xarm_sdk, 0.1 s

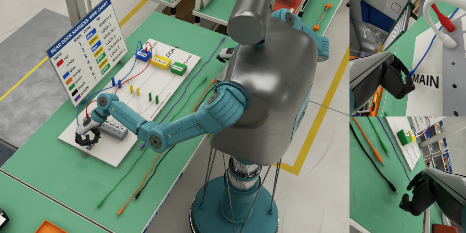R 275 -371 33, 6 -36 -93, 100 5 4, 5, tips 18 32 106, 18 62 108, 7 43 74. L 567 349 30, -19 25 -95, -70 -71 -5, 0, tips 18 -36 106, 19 -55 108, 7 -44 66. Base. Camera -252 1070 1443, 32 -56 -77, -87 -49 -1
right.set_servo_cartesian([275.3, -371.0, 32.6, 177.4, 21.3, 91.7])
right.set_gripper_position(48)
right.move_thumb(18.0, 32.1, 106.3)
right.move_index(18.2, 61.8, 108.0)
right.move_middle(6.7, 43.2, 74.0)
left.set_servo_cartesian([567.1, 348.8, 29.9, -177.2, 18.3, -43.6])
left.set_gripper_position(0)
left.move_thumb(17.8, -35.7, 106.0)
left.move_index(18.6, -55.3, 107.9)
left.move_middle(6.6, -44.0, 65.8)
base.move(0.0, 0.0, 0.0)

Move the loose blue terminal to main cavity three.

right.set_servo_cartesian([275.5, -371.2, 32.4, 177.4, 21.3, 91.7])
right.set_gripper_position(49)
right.move_thumb(18.0, 32.2, 106.3)
right.move_index(17.4, 61.4, 107.4)
right.move_middle(6.7, 43.2, 74.2)
left.set_servo_cartesian([574.1, 347.9, 36.8, -176.5, 16.5, -52.3])
left.set_gripper_position(2)
left.move_thumb(18.3, -40.2, 103.9)
left.move_index(19.4, -50.7, 105.5)
left.move_middle(6.6, -44.0, 63.7)
base.move(0.1, 0.0, 0.0)
